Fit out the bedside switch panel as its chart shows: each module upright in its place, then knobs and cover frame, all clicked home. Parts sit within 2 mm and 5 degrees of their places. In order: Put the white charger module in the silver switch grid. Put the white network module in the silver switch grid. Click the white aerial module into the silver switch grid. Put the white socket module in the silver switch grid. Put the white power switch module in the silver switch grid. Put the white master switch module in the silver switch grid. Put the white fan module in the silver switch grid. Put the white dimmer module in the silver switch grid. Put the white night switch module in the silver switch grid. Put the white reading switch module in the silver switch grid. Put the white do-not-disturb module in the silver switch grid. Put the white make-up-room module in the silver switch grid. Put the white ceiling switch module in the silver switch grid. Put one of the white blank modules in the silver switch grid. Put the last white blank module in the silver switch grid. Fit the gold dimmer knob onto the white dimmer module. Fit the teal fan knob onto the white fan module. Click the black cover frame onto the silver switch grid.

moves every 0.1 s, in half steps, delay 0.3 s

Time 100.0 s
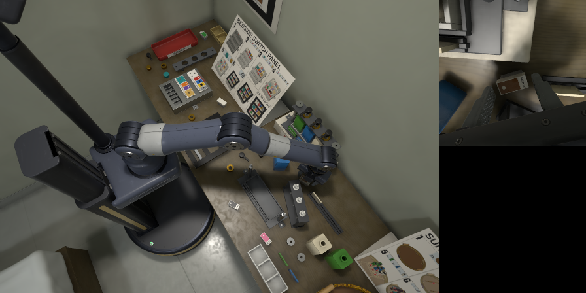C566 R583773336499600500579501439057e508677344

R498500499498500499460
R498498499498500499490
R497500500501500498490
R497500500501500498490
R497500500500500500500
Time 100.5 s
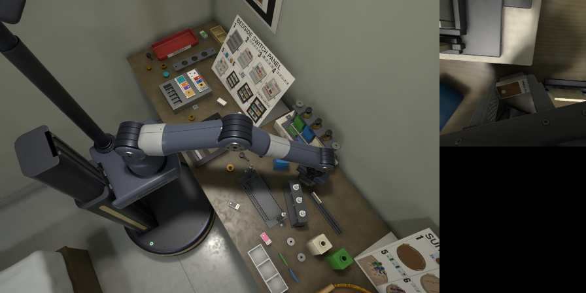C566 R583775336499600500579500439044e508678344

hold
hold
R497478500
R497454500
R500432500
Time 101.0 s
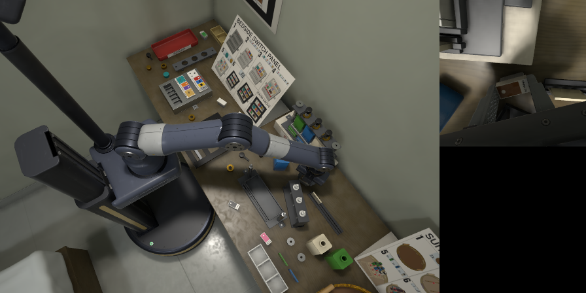C566 R583775336500600500579500439044e508678344

R497424500
R488418506500504500500
R475418514500510500500
R456418529500516500500
R435426543500524500500
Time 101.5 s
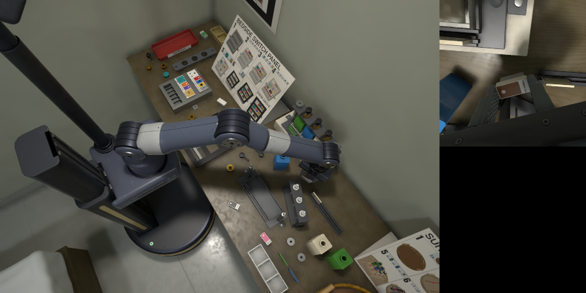C566 R583762336500600500579500439044e505671344

R414440558502532501500
R402452567500538503500
R398466569499540502500
R397478570500540500500
R395488569502540501500
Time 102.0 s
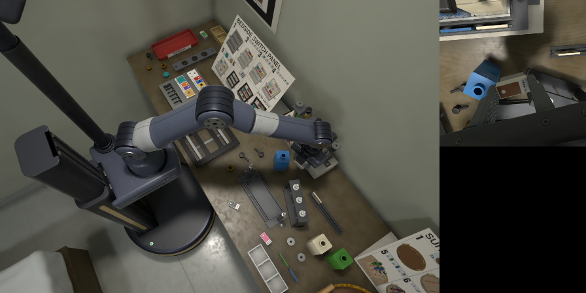C566 R567742348500600500564500423044e488644351

R395496569502540501500
R397502570502540501500
R396508572502540501500
R398512569500538503500
R399514567500538503500
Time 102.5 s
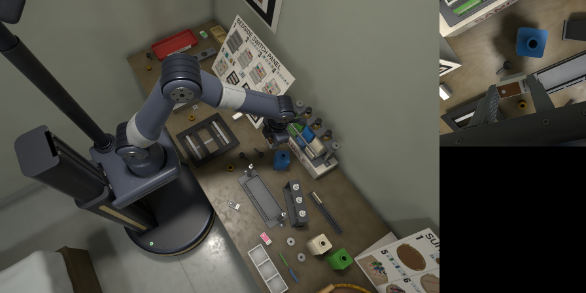C566 R542737365501600500534500406044e472631357

R401516568502540501500
R397520570500542500500
R398520569500540500500
R400520570502538501500
R400522570502540501500
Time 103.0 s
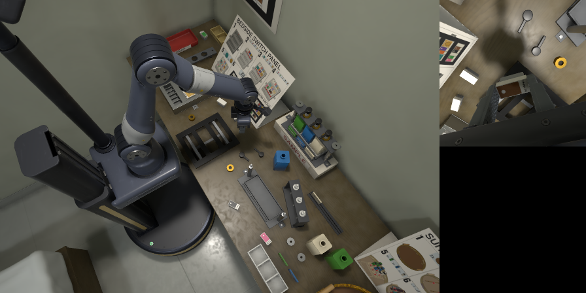C566 R514741384500600500497500400044e457623364

R398524569502540501500
R398522569502540501500
R400522570502540501500
R401522571502540501500
R400522573502540501500
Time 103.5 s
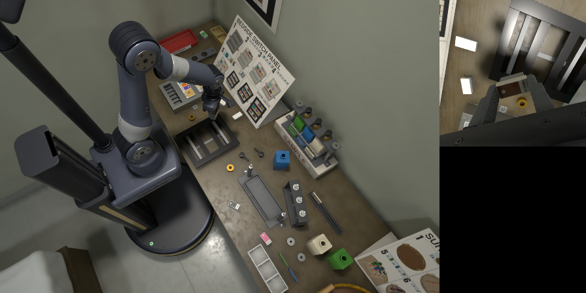C566 R484748406500600499457499410044e445621373

R400522570502538501500
R400520570502540501500
R411518561502536501500
R429516551502528501500
R454512535502518501500
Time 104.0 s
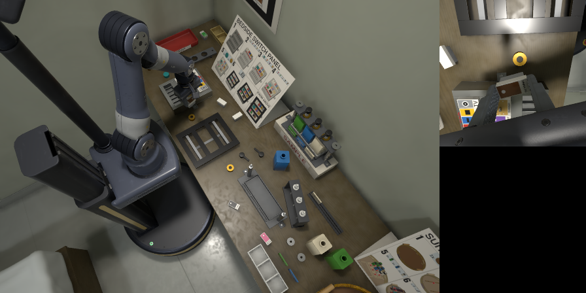C566 R460753423501600499429500429044e438623383

R474508521502510501500
R488504509502506501500
R495502504
hold
hold
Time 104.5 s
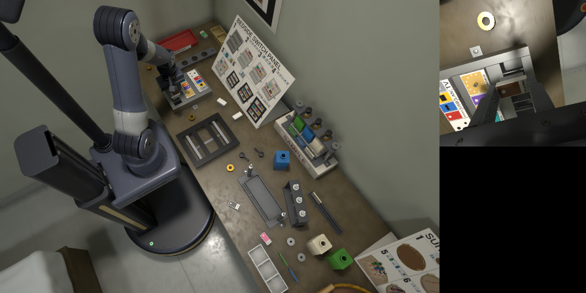C566 R443757435500600500415500447044e432626392

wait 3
R502500497
hold
R502500497
hold
hold
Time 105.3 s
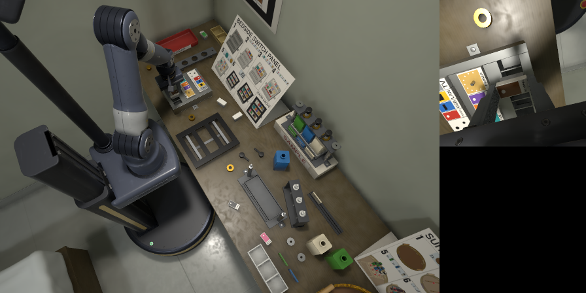C566 R442758435500600500414500448044e432626393

R500512497
R500526497
R500536500
R500538500
R501538498
R500534497
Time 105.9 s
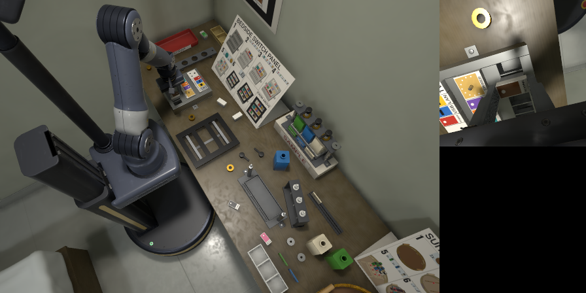C566 R442762435500600500414500448044e432627396

R500516497
R500502497
R500500497
hold
hold
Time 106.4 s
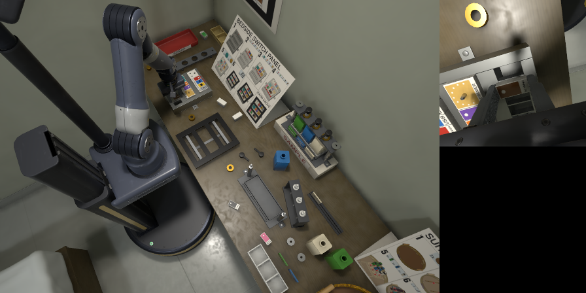C566 R442767435500600500414500448044e434631402

R500500497500502500510
R500500497500502500509
R501500498500500500500
hold
R504492491500498500500
R510482483500496500500
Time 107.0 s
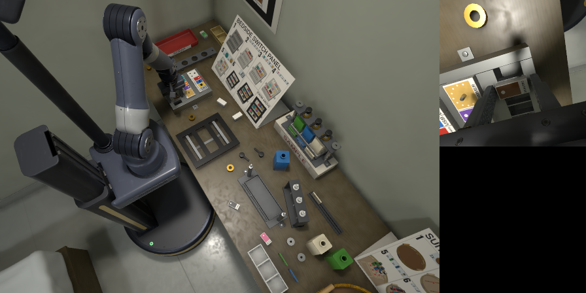C566 R442768435500600500414500449053e434631402

R521478466500490500500
R534482445500484500500
R548486423500476500504
R557490408500472500500
R564492395500468500500
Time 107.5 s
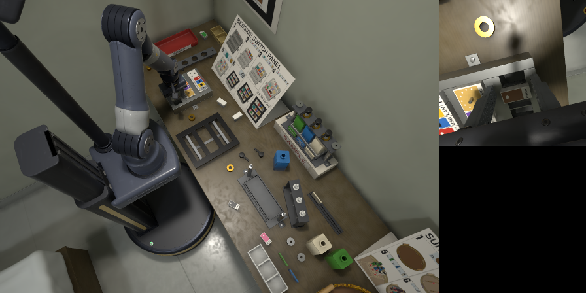C566 R445764430500600500417500444053e434629398

R566494392500468500500
R565496397498468499500
R565498394498468499500
R565500394498468499500
R565500397498468499500
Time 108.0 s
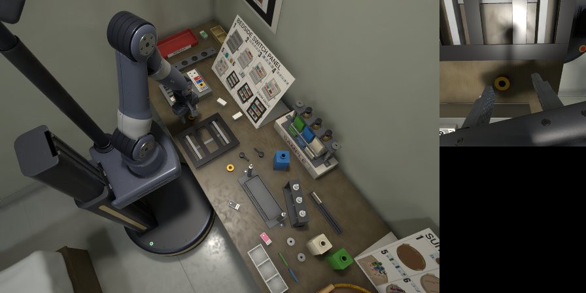C566 R461762404499600501435500424057e443624383

R565502397498468499500
R568502393498468499500
R568502393498468499500
R565502397498468499500
R565504397498468499500
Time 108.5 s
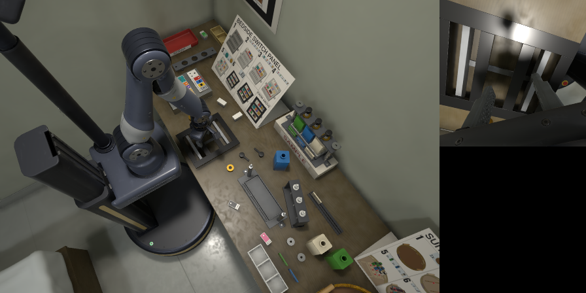C566 R479762376499600501462500408057e454623367

R567504395497468498500
R568504393497468498500
R568504393498468499500
R569504392498466499500
R567504395498466499500
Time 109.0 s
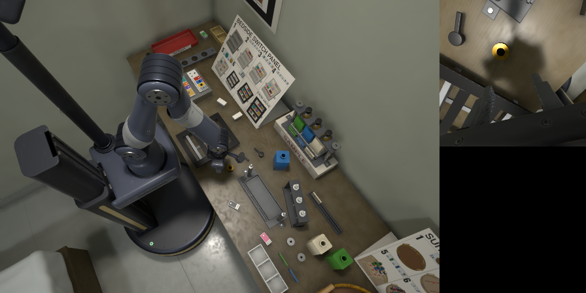C566 R498763345500600501493501400057e465626348

R567504398497468500500
R568502396497468500500
R568502393498468499500
R567504395498468499500
R567504395498468499500
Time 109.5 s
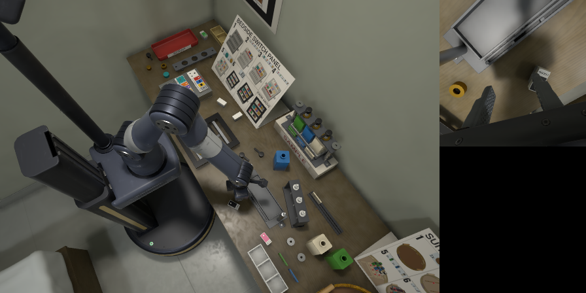C566 R514764319499600501521501402057e472632335

R565502397498468499500
R561502403498472499500
R553502417498476499500
R537502440498482499500
R522502464498488499500
